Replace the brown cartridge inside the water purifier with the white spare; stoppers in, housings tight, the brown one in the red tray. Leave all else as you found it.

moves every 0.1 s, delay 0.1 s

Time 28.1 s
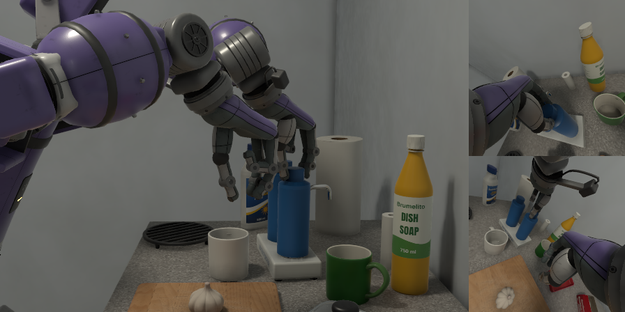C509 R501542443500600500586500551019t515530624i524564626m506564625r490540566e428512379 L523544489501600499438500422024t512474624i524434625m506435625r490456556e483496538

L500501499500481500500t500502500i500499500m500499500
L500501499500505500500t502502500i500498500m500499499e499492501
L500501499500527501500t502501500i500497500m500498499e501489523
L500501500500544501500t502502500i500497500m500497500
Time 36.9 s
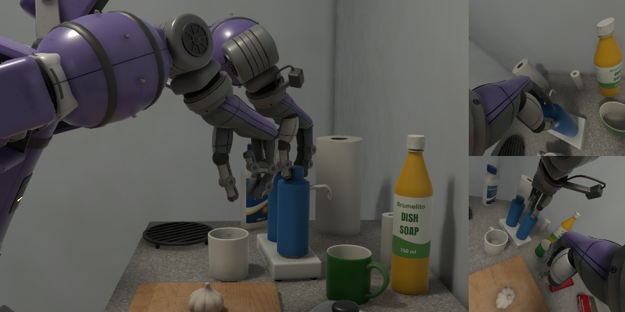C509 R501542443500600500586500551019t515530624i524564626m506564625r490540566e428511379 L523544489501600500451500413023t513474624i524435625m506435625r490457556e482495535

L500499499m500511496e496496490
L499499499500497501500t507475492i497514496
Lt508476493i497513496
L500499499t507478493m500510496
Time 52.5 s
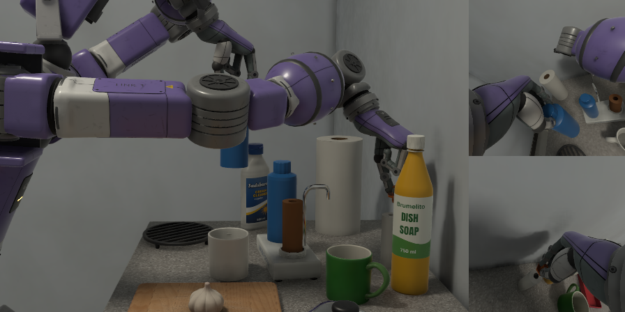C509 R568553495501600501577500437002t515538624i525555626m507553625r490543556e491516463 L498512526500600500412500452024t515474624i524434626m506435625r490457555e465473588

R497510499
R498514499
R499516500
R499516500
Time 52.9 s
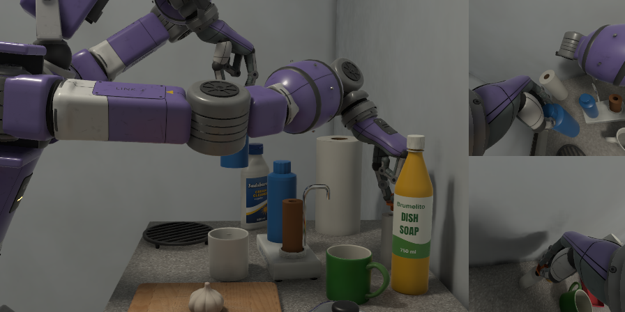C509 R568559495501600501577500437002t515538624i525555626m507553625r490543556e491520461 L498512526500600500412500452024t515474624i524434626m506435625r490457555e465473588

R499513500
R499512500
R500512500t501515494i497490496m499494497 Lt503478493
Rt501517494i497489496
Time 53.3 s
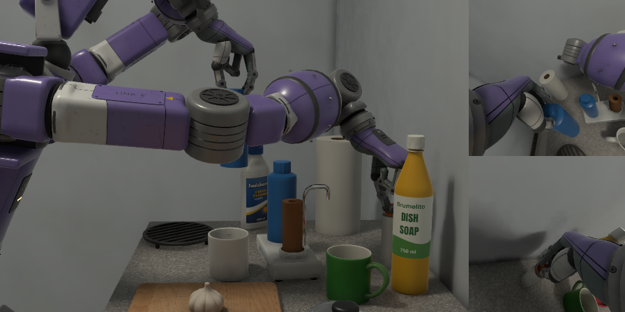C509 R568562495502600500578499437001t515537624i524555626m506552624r490543556e491522461 L498512526500600500412500452024t515474624i524434626m506435625r490457555e465473588

Rt501519493m499493497
R500508499i497489496m500494497
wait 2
R500511499
R500513499
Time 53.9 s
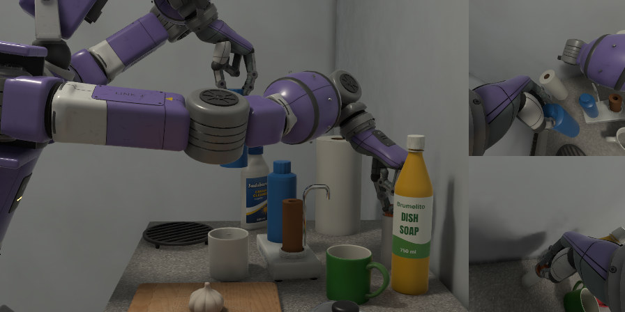C509 R568562495502600500578499437001t515537624i524554626m506552624r490543556e491522461 L498512526500600500412500452024t515474624i524434626m506435625r490457555e465473588

R500516499
R500518499
R500519499
R500518499
R500514499
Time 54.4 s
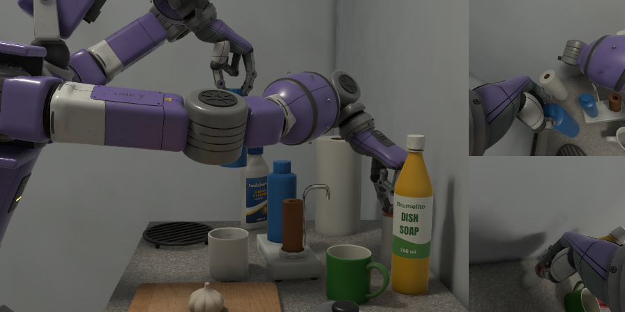C509 R568562495503600501578498437001t515537624i524554626m506552624r490543556e491522461 L498512526500600500412500452024t515474624i524434626m506435625r490457555e465473588

R500509499
R500505499
R500501499
Rt502519492m499493496
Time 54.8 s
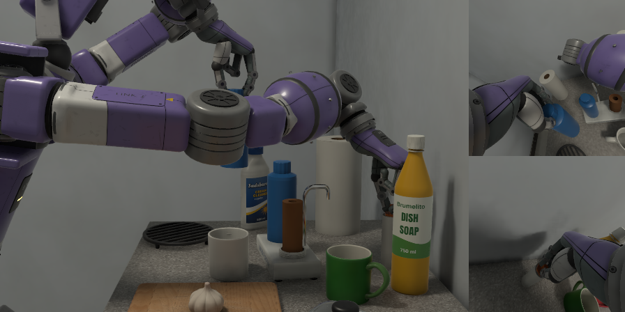C509 R568562495501600500578499437001t515538624i524555626m506552624r490543556e491522461 L498512526500600500412500452024t515474624i524434626m506435625r490457555e465473588

R500501500
hold
hold
hold
Lt504478493
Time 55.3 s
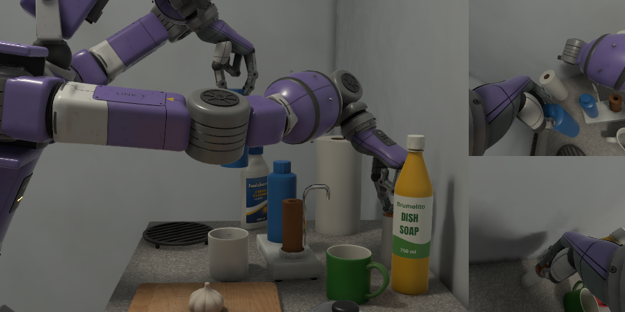C509 R568562495501600500577499437000t514538624i524555626m505552624r490543556e491522461 L498512526500600500412500452024t515474624i524434626m506435625r490457555e465473588

Rt502511496i499493497m500496498
Rt500502500i500499500m500499500
Rt500499500i500501500m500501500
Rt500499500i499502500m500502500
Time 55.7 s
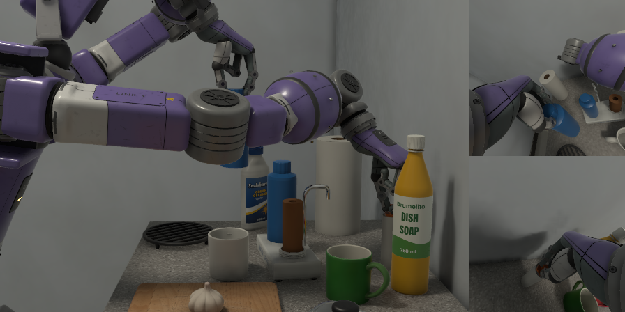C509 R568562495501600500577500437003t514536624i524555626m505553625r490543556e491522461 L498512526500600500412500452024t516474624i524434626m506435625r490457555e465473588

Rt500499500i500503500m500502500
Rt500498500i500503500m500503500
Rt500493500i500510500m500510501r500499503
Rt501488500i501516499m501518500r500498506
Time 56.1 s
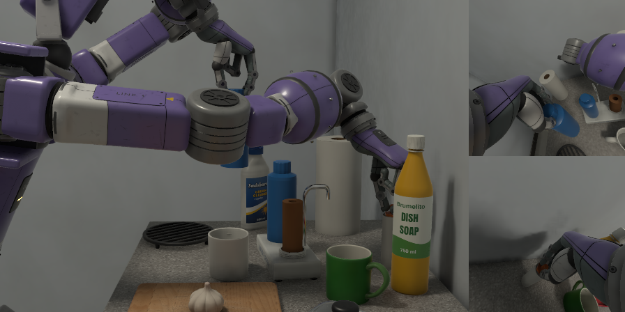C509 R568562495501600500577500437014t514531624i524562626m505560625r490542557e491522461 L498512526500600500412500452024t516474624i524434626m506435625r490457555e465473588

Rt501484500i500521498m501525500r500498507
Rt501485500i499523497m502526498r500499506
Ri498511499m501511500r500500504
Ri499500501m500500501
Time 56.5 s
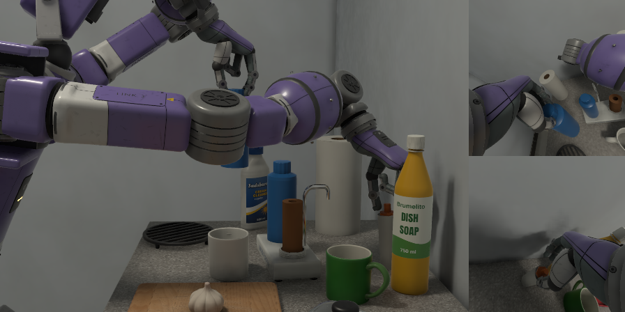C509 R568562495501600500577500437054t515515624i523584624m507585624r490541565e491522461 L498512526500600500412500452024t516474624i524434626m506435625r490457555e465473588

Ri500495502m500494502r500500502
R500499500i501496501
hold
Ri500499500
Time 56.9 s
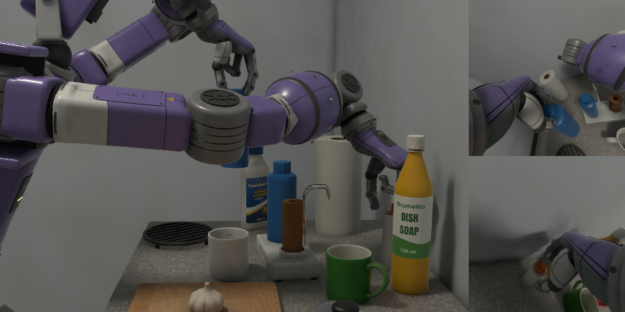C509 R568562495501600501577500437050t515514624i524580625m507579626r490540566e491522461 L498512526500600500412500452024t516474624i524434626m506435625r490457555e465473588

R500498500e501495499
R500494500500498500500
R498488499500495500500
R493481498500491500500
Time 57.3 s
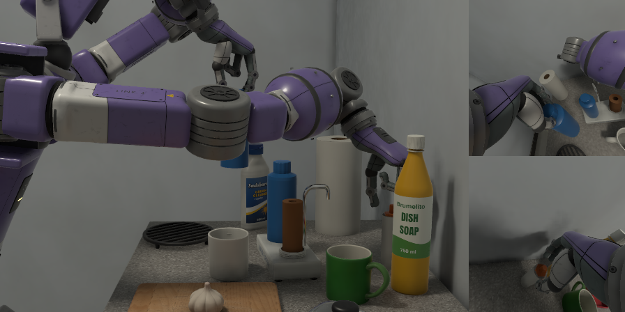C509 R567559495501600500579500439050t515514624i524579625m507579626r490540566e491520459 L498512526500600500412500452024t516474624i524434626m506435625r490457555e465473588

R485476498500487500500
R474478496500484500500
R464485494500482501500
R454493492500481501500e492506452
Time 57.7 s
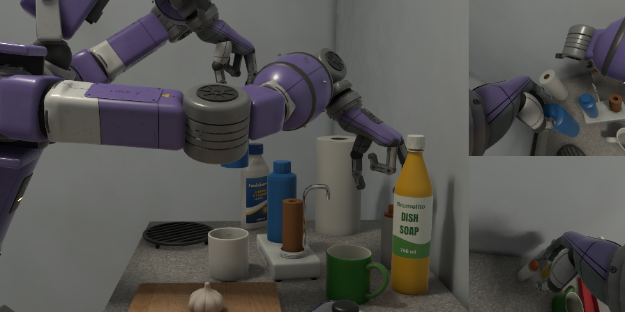C509 R557551494501600500591499458050t515514624i524579625m507579626r490540566e490520444 L498512526500600500412500452024t516474624i524434626m506435625r490457555e465473588

R447497491500481501500
R444499491500481501500
R448499491500482501500
R454500492500484501500
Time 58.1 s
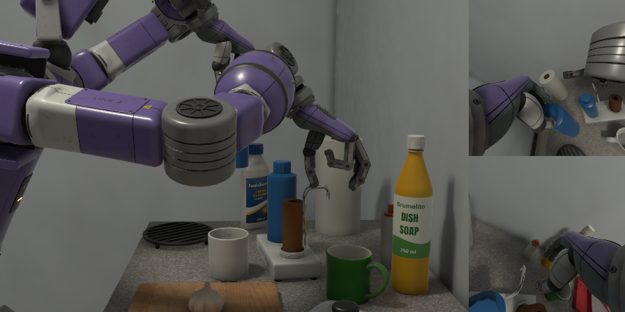C509 R533549490502600500599498487050t515514624i524579625m507579626r490540566e485524426 L498512526500600500412500452024t516474624i524434626m506435625r490457555e465473588

R462500494500487501500
R473500496500491502500
R485501498500495502500
R494501500500497501500
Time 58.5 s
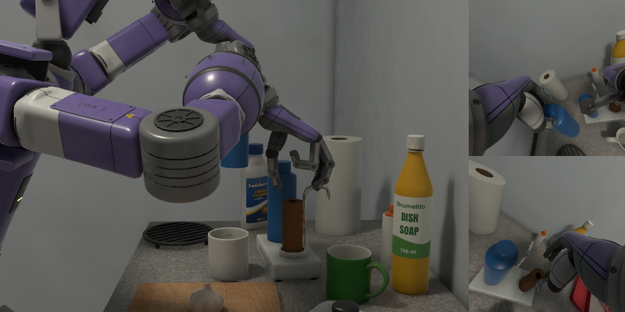C509 R523549488501600501600499498050t515514624i524579625m507579626r490540566e481525418 L498512526500600500412500452024t516474624i524434626m506435625r490457555e465473588

hold
R500500500
hold
hold
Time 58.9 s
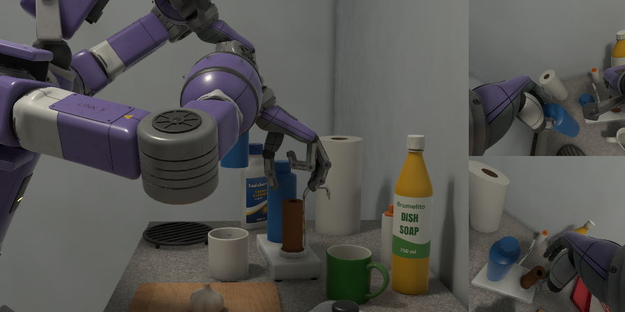C509 R523550488501600501600499500050t515514624i524579625m507579626r490540566e481526418 L498512526500600500412500452024t516474624i524434626m506435625r490457555e465473588

hold
hold
R500504500e500497500
R499509499
R499516499
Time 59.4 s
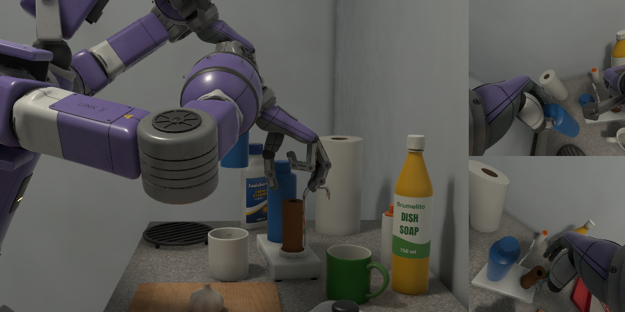C509 R523551488500600500600500500050t515514624i524579625m507579626r490540566e480525417 L498512526500600500412500452024t516474624i524434626m506435625r490457555e465473588

R499522499t500503500i500498500m500497500
R499521500t500508500i500492500m500491500
R500516500t500512500i500488500m500487500
R500509500t500511500i500489500m500489500
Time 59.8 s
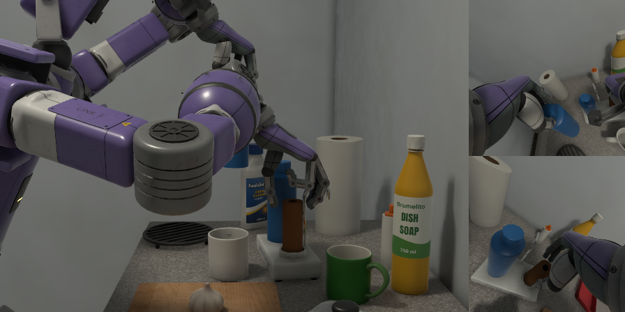C509 R522559488500600501600500500035t515521624i524572625m507571626r490540566e479530416 L498512526500600500412500452024t516474624i524434626m506435625r490457555e465473588

R500504500t500505500i500496500
Rt500500499i500501500m500498499
Rt501516496i499493498m499491496r500500498
Rt503532488i498484495m499484492r500500497
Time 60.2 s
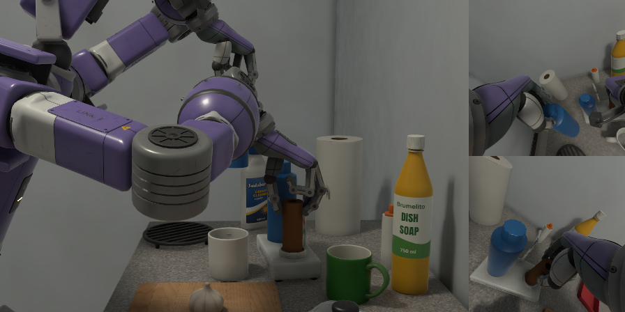C509 R523560488501600501600499500029t515524624i524568625m506568625r490540566e479530416 L498512526500600500412500452024t516474624i524434626m506435625r490457555e465473588

Rt505542481i497479493m499478490r500500497
R500501500r500500497
Ri497479493r500500497
Rt504540482r500500497
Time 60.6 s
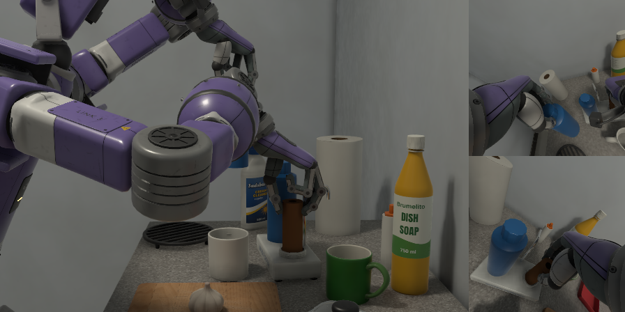C509 R522560488501600501600499500026t516526624i523567625m506567625r490541562e479530416 L498512526500600500412500452024t516474624i524434626m506435625r490457555e465473588

Rt503537484i498480493m499480491r500500497
Rt502532488i498483495m499483494r500501497
R500499500t502528491i498486496m499485495r500501497
R500497500t501525492i498487496m500486495
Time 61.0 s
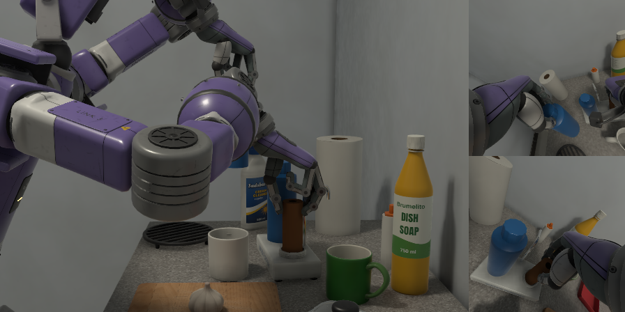C509 R522560488500600501600500500026t516526624i524567625m506567625r490541558e479530416 L498512526500600500412500452024t516474624i524434626m506435625r490457555e465473588

R500495500t501522493i498488496m500487495r500501498
R500493500t500520494i498489497m500488496
R500492500i498490497m500489496r500501499
R500490500t501522493m500488495
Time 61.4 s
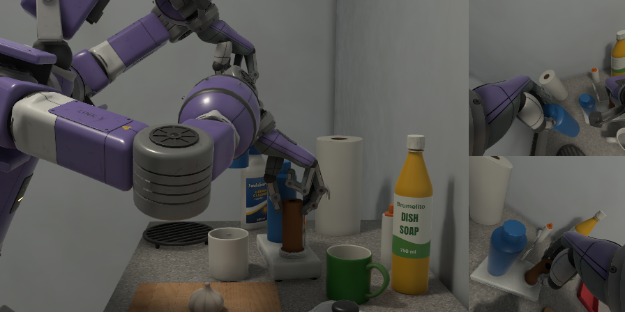C509 R522559488500600500600500500027t515525624i524567625m506567626r490542556e479530416 L498513526500600500412500452024t516474624i524434626m506435625r490457555e465473588

R500490500t502524492i498488496m500486494r500501500
R500491500t502527491i498487496m499485494
R500489500t502529490i498486496m499484494
R500489500t503530489m499484493
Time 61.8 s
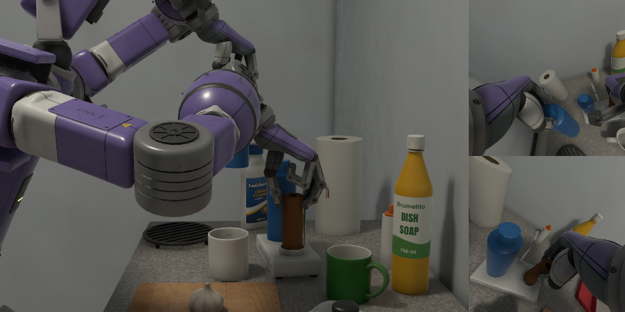C509 R523556488500600501600500500027t515525624i524567625m506567626r490543556e479528417 L498512526500600500412500452024t516474624i524434626m506435625r490457555e465473588

Rm500484493
Rt502529490
Rt502528491m500485494
R499500500
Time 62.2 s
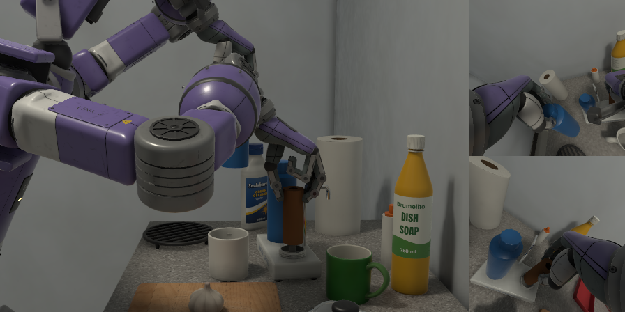C509 R523554488501600501600499500026t515525624i524567625m506567626r490543556e480528417 L498512526500600500412500452024t516474624i524434626m506435625r490457555e465473588

Rt502526491i498487496m500486494
Rt502525492i498488497
Rt502524493m500487495
hold
R500499500t502523493i499489497
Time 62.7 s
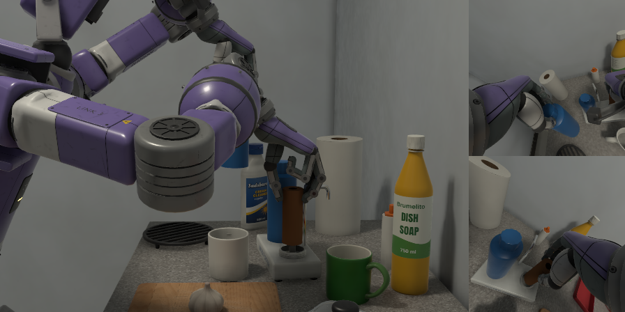C509 R522554488500600501600500500027t515525624i524567625m506567626r490543556e480528417 L498512526500600500412500452024t516474624i524434626m506435625r490457555e465473588

R500494500m500488495
R500487499t502523493
R501481494
R504478487499501500500
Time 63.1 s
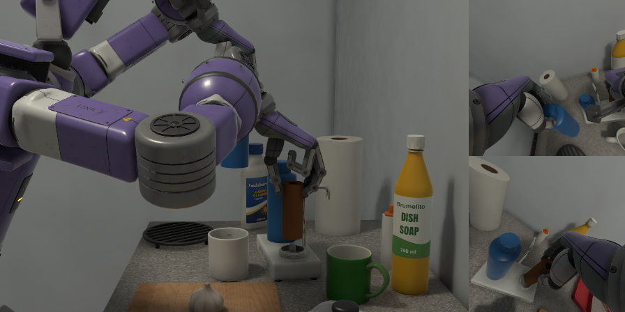C509 R523550487501600501600499500027t515525624i524566625m506567626r490543556e480525417 L498512526500600500412500452024t516474624i524434626m506435625r490457555e465473588

R508481475e492488483
R512486463e484491473
R515494453e478496468
R516500448e474499467
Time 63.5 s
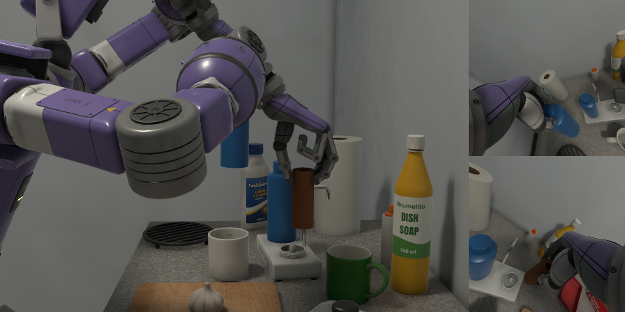C509 R527544473501600500600499499027t515525624i524566625m506567626r490543556e474522407 L498513526500600500412500452024t516474624i524434626m506435625r490457555e465473588

R517503445500501500500e471500467
R517502446e472497471
R518502446500501500500e474498476
R517502447e477499481
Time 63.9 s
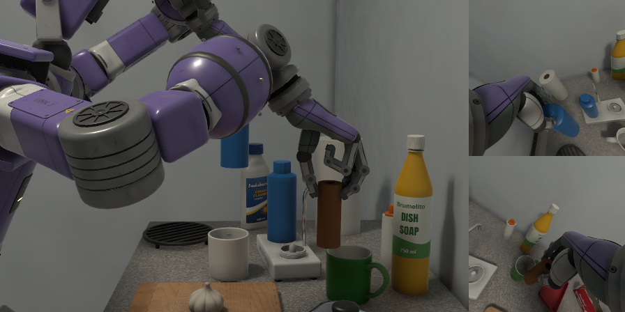C509 R535545449500600500600500498027t515525624i524566625m506567626r490543556e463521395 L498512526500600500412500452024t516474624i524434626m506435625r490457555e465473588

R517503448e480497484
R516504449e483497487
R515507454500501500500e486498490
R512513463t503524492i497489496
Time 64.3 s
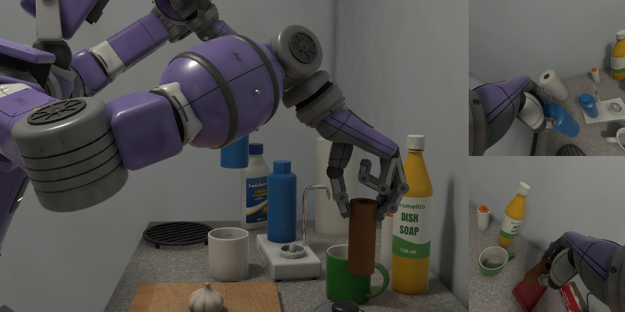C509 R541547428500600500600500497027t515525624i524566625m506567626r490543556e455520390 L498512526500600500412500452024t516474624i524434626m506435625r490457555e465473588

R508521474
R505523486 Lt502478493
R502520494t503527491i498487496m500486494
R500514499t503530489i498485495m499485493
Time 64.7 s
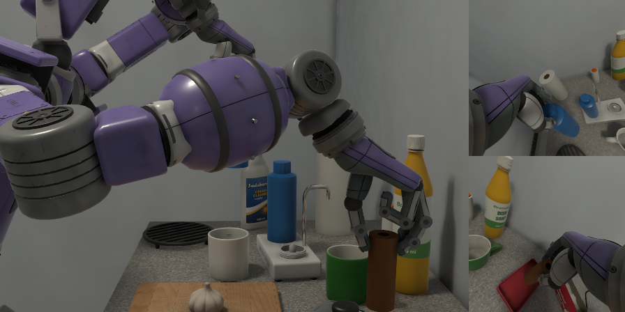C509 R544556420500600500600500497027t515525624i523567625m506567625r490543556e453522389 L498512526500600500412500452024t515474624i524434626m506435625r490457555e465473588

R499507501t503531489m499484493
hold
Rt503531488i498484495
hold
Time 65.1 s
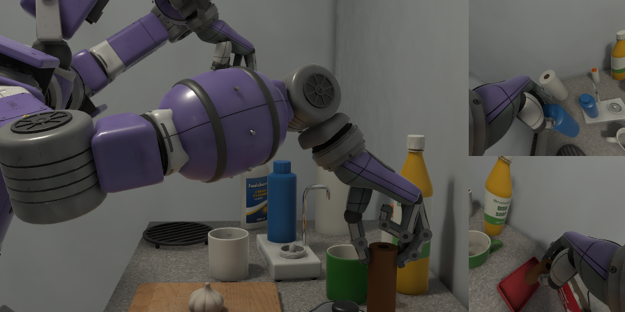C509 R544558420500600500600500497026t515525624i523567625m505566625r490543556e452523388 L498512526500600500412500452024t515474624i524435626m506435625r490457555e465473588

Rt503530489i498485495m500485494
hold
Rt503529490
Rt502528490i498486495m500486494
hold
Rt502526491i499487496m501487495
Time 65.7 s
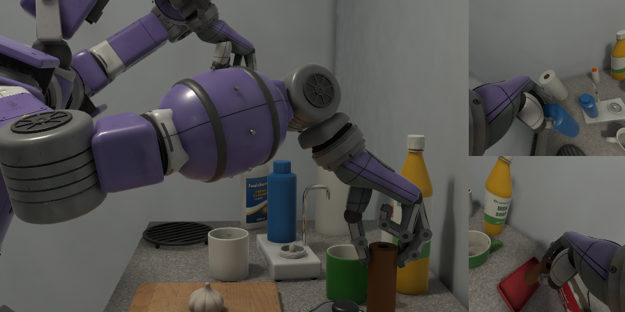C509 R544558420500600500600500497026t515525624i523567625m505567625r490543556e452523388 L498512526500600500412500452024t515474624i524435626m506435625r490457555e465473588

R500500500t502527491m501486495
R500504500i498486496
R500509500
R500516500
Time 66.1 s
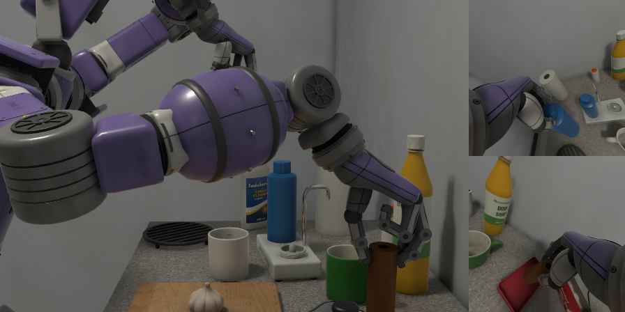C509 R544559421500600500600500497027t515525624i524567625m507567626r490543556e452523388 L498512526500600500412500452024t515474624i524435626m506435625r490457555e465473588

R500520499t502526491i498487496m499486494
R500520500t502525492
R500515500
R500510500
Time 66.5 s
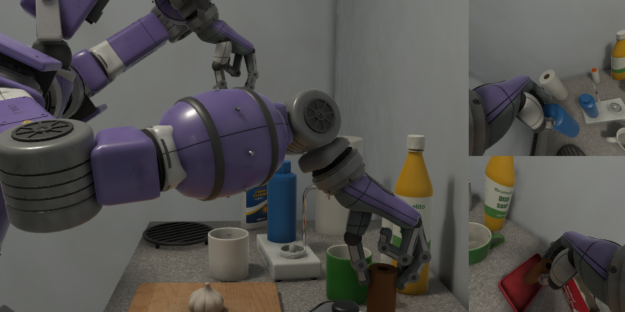C509 R544567420500600500600500497027t515525624i524567625m506567626r490543556e452526388 L498512526500600500412500452024t515474624i524435626m506435625r490457555e465473588

R500507500
hold
Rt503528491
Rt503529490i498486496m499485494
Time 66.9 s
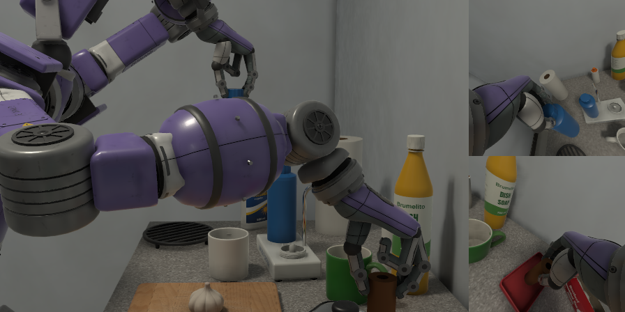C509 R544568421501600500600499497027t515525624i524567625m506567625r490543556e451526389 L498512526500600500412500452024t515474624i524435626m506435625r490457555e465473588

hold
Lt504478493
hold
hold
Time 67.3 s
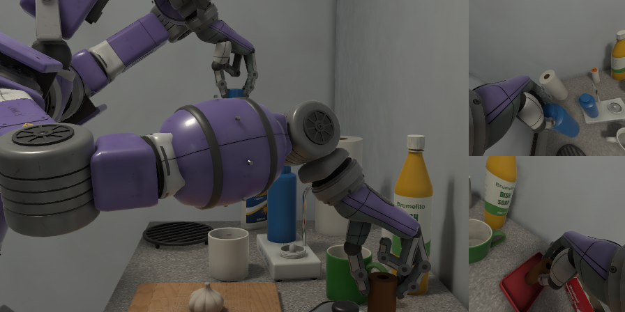C509 R544568421501600500600499497026t515525624i524567625m506566625r490543556e451526389 L498512526500600500412500452024t516474624i524434626m506435625r490457555e465473588

R500497500500500500500
hold
hold
R500500500
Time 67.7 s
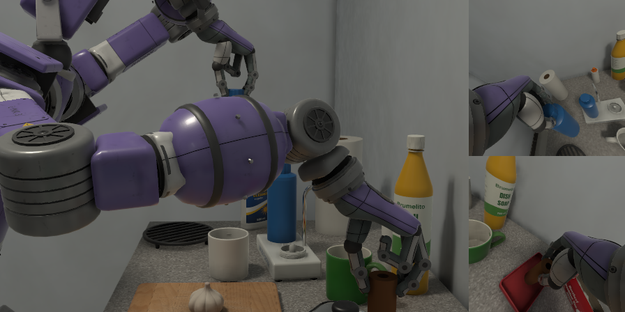C509 R544567421501600500600499497026t515525624i524567625m506567625r490543556e452526389 L498513526500600500412500452024t516474624i524434626m506435625r490457555e465473588

hold
R500497500
hold
hold
hold
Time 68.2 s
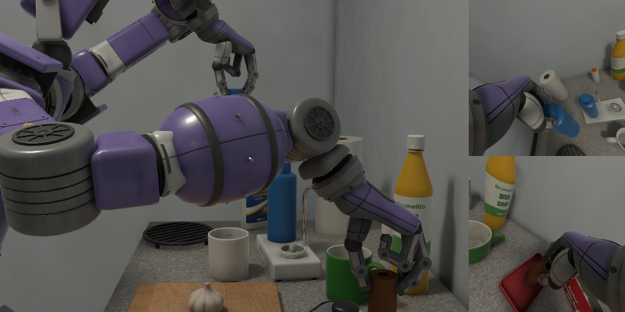C509 R544567421501600500600499497026t515525624i524567625m506567625r490543556e452526389 L498512526500600500412500452024t516474624i524434626m506435625r490457555e465473588

hold
R500504500t501518495i499491498m500491497
R499508500t500503500i500498500m500498500
R499508500t500499500i500501500m500501500
R499506499t500499500i500502500m500501500
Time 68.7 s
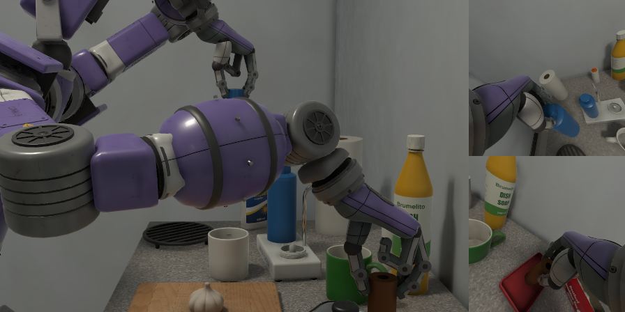C509 R544568421501600500600499497029t515523624i524568625m505568626r490543556e451526388 L498512526500600500412500452024t516474624i524434626m506435625r490457555e465473588

Rt500499500i500502500m500502500
Rt500498500i500502500m500502500
Rt500493500i499507500m500508500r500499503
Rt500491500i500510500m500510500r500498506
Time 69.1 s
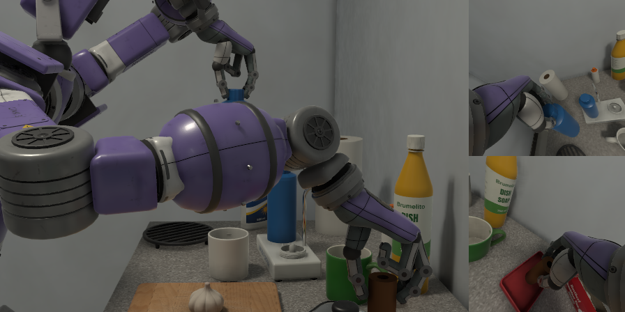C509 R544570420501600500600499497040t515519624i524574625m506574626r490543558e451527388 L498512526500600500412500452024t516474624i524434626m506435625r490457555e465473588

R500500500t500494500i500507500r500497507
Rm501503500r500498506
Rr500499504
hold
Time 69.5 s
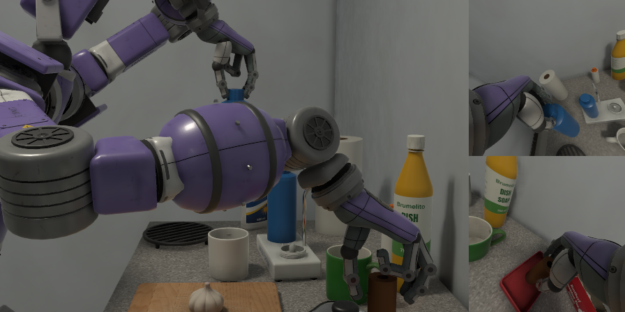C509 R544570420501600500600499497049t515514624i524579625m506579626r490540565e451527388 L498512526500600500412500452024t516474624i524434626m506435625r490457555e465473588

hold
Rr500500501
R500499500
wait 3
R500498500
R500494500
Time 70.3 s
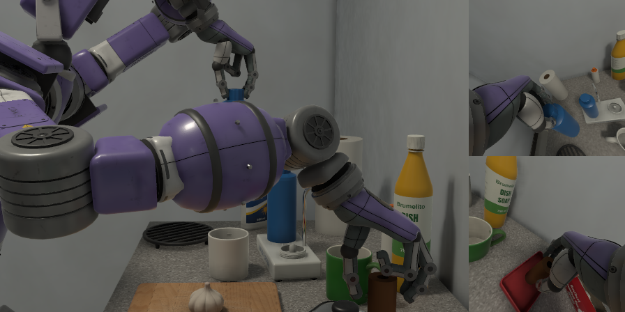C509 R544569420501600500600499497049t515514624i524579625m506579626r490540566e451526388 L498512526500600500412500452024t516474624i524434626m506435625r490457555e465473588

R500488500
R499478501
R498472505500501500500
R496470513500502500500
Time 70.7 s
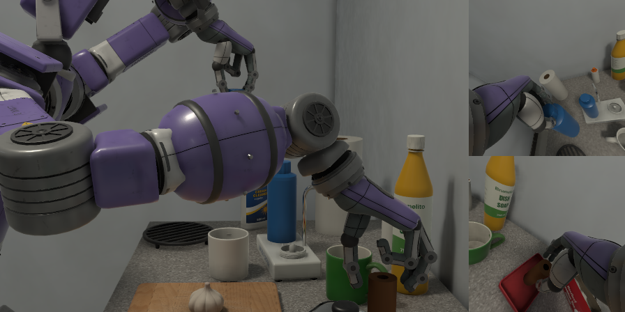C509 R543562421501600500600499497049t515514624i524579625m506579626r490540566e452524388 L498512526500600500412500452024t516474624i524434626m506435625r490457555e465473588

R494474526500503500500
R491481539500505500500
R488488548500506501500
R487492552500506501500e524500518
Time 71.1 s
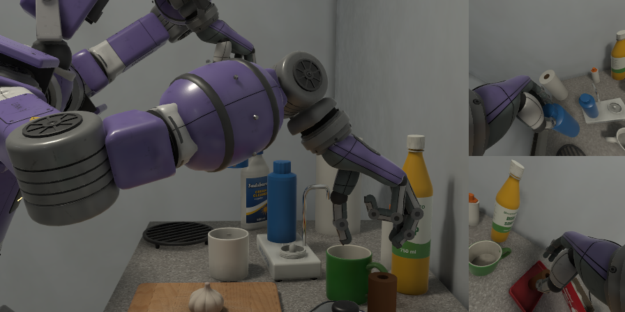C509 R540553434501600500600499491049t515514624i524579625m506579626r490540566e458524393 L498512526500600500412500452024t516474624i524434626m506435625r490457555e465473588

R489493554500506500500e528500523
R492493554500507500500e531501528
R497493555500507500500
R504492555500508500500
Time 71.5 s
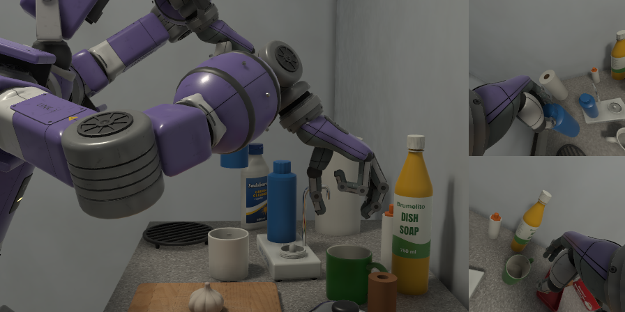C509 R536549459501600500598499480049t515514624i524579625m506579626r490540566e471524404 L498512526500600500412500452024t516474624i524434626m506435625r490457555e465473588

R510492555500509501500
R513493552500509501500
R518495549500510500500
R525499542500512499500e522490554
